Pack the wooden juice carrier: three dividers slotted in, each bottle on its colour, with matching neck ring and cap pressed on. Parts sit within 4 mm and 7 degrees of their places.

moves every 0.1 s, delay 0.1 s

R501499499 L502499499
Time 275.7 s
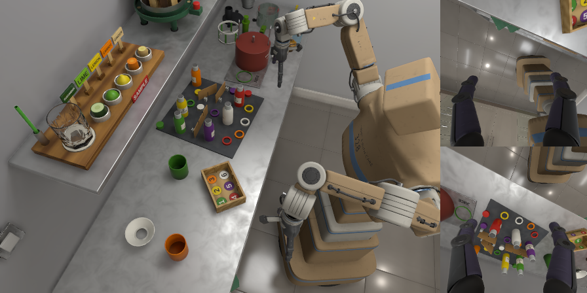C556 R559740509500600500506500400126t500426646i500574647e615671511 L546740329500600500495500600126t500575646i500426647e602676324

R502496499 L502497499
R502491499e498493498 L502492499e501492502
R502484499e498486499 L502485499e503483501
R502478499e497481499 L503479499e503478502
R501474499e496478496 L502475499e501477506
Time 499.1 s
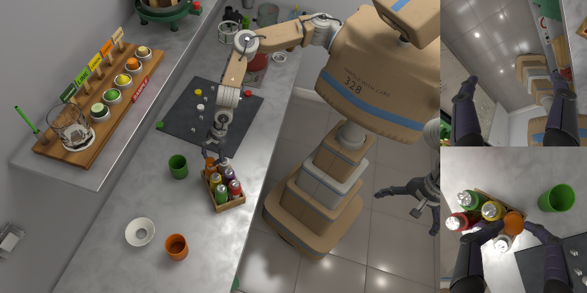C556 R487772416476594476428500569031t500476645i500524646e521682480 L617694327500600500428500569126t500575646i500426647e660630364

R501510500
R501510501
R502509501
R502510501
R502510501
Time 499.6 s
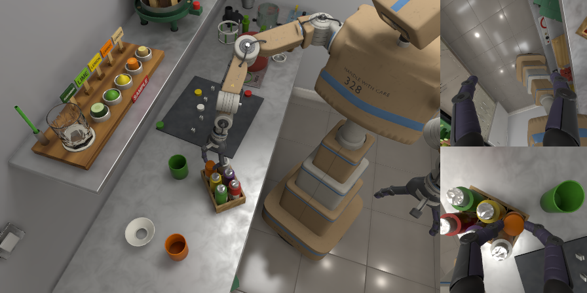C556 R487778416476594475428500569031t500476645i500524646e522686479 L617694327500600500428500569126t500575646i500426647e660630364

R502509502
hold
R502502501
R502497501
R502493501
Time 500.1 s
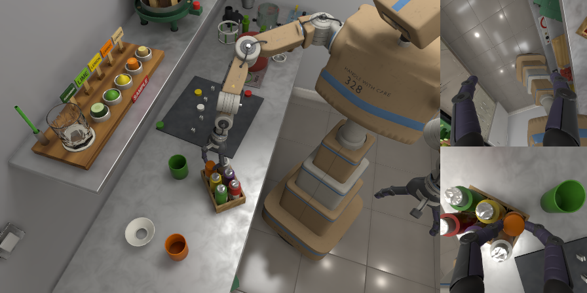C556 R487779416476594475428500569031t500476645i500524646e522687478 L617694327500600500428500569126t500575646i500426647e660630364

R502491501
hold
R502494501
R502496501
hold
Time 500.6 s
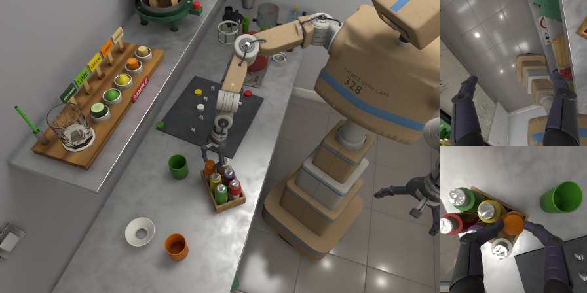C556 R487777416476594475428500569031t500476645i500524646e522685479 L617694327500600500428500569126t500575646i500426647e660630364

hold
hold
hold
R502502501
R502506502t500519493i500472489
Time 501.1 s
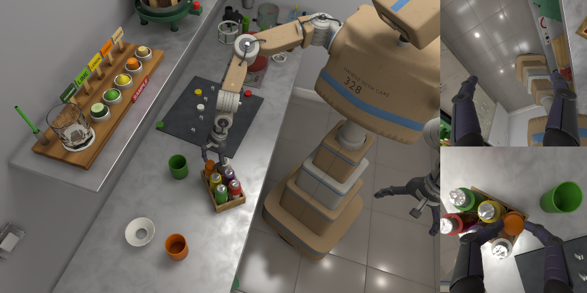C556 R487777416476594475428500569031t500476645i500524646e522685479 L617694327500600500428500569126t500575646i500426647e660630364

R502504502t500506498i500490497
Rt500499500i500501500
Rt500497500i500503500
Rt500497500
hold
R501497500t500496500i500504500
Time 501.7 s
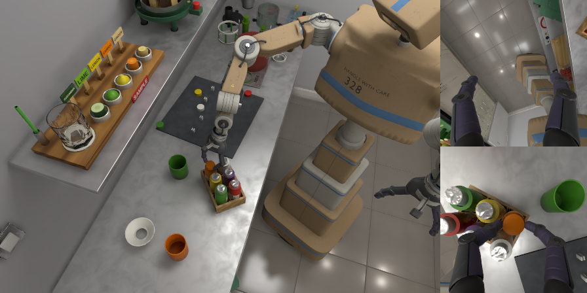C556 R487779416476594475428500569038t500473645i500527646e522687479 L617694327500600500428500569126t500575646i500426647e660630364

R502490500
R502483501
R501478505
R500477510500501500500
R498488525500503500500t500499501e494489518
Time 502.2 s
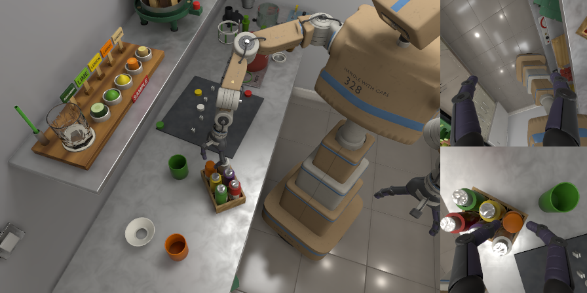C556 R487772417476594475428500569045t500469645i500531646e520682482 L617694327500600500428500569126t500575646i500426647e660630364

R496500540500506500500
R495508548500509500500
R494511553501510499500
R493512554500512500500
R494512554500513500500
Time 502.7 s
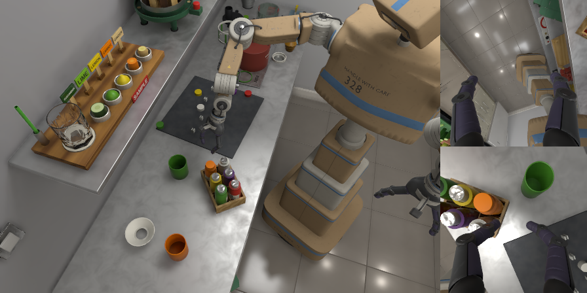C556 R483774440473594479439500579046t500468646i500531646e518682503 L617694327500600500428500569126t500575646i500426647e660629363

R494512554500514500500
R494512554500514500500
R494512553500515500500
R494513555501516500500
R493512553501516500500
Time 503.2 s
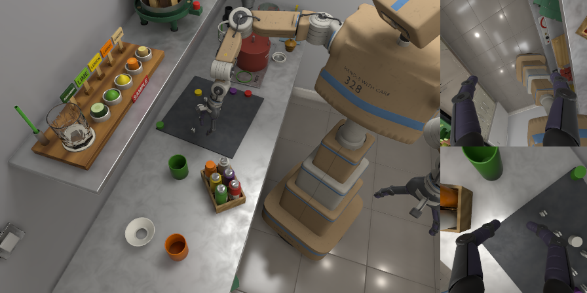C556 R479782470468594487462500593046t500468646i500531646e521685522 L617694327500600500428500569126t500575646i500426647e660630363

R493512554500516500500
R494512554500516500500
R494512554500516501500
R493512554500516501500
R493511553500515500500
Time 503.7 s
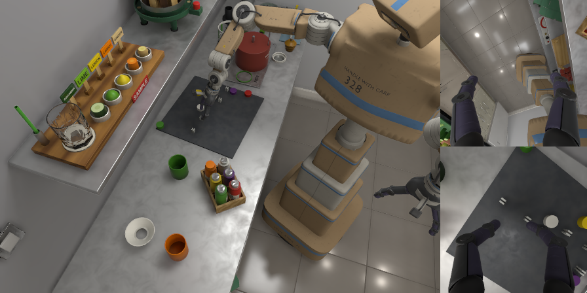C556 R475790500466594497492500600046t500468646i500531646e526687535 L617694327500600500428500569126t500575646i500426647e660630363

R494511554500514500500
R494512554500514501500
R493512554500513501500
R493511553500511500500
R494511551501510500500
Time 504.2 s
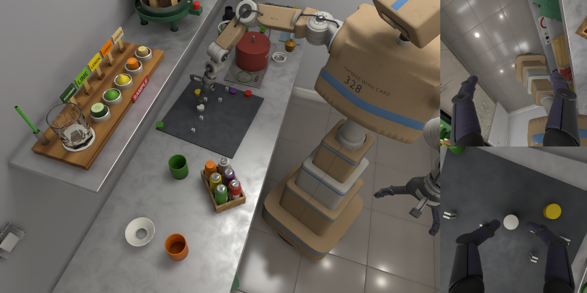C556 R470797529466594506518500598046t500468646i500531646e529690540 L617694327500600500428500569126t500575646i500426647e660630363

R495510546501508501500
R497506535500506501500
R498503522
R500500510500501500500
hold
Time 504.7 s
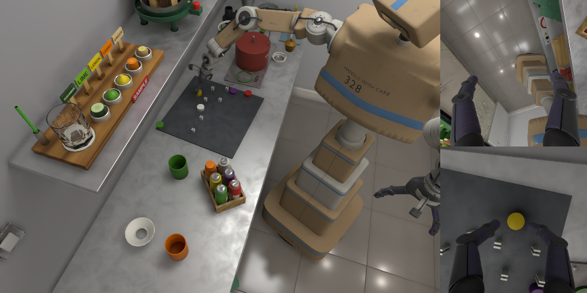C556 R467802549467594510528500596046t500468646i500531646e529694539 L617694327500600500428500569126t500575646i500426647e660630363

hold
R501498500
hold
hold
R502506500
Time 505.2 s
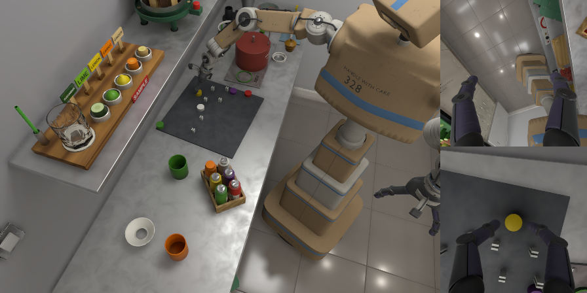C556 R467802549467594510529500596046t500468646i500531646e529694539 L617694327500600500428500569126t500575646i500426647e660630363

R502513500
R501514500
R501511500
R502505500
R502500500
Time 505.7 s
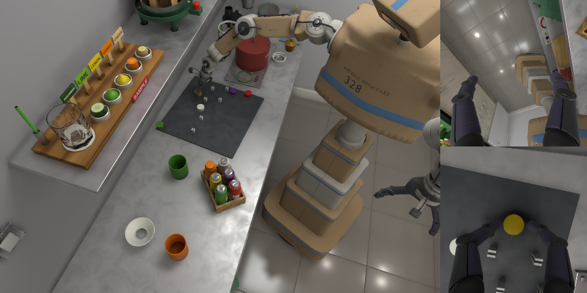C556 R467809549467594510529500596046t500468646i500531646e528700535 L617694327500600500428500569126t500575646i500426647e660630363

hold
hold
Rt500506500i500496501
hold
Rt500506499i500496500
Rt500506500i500494500
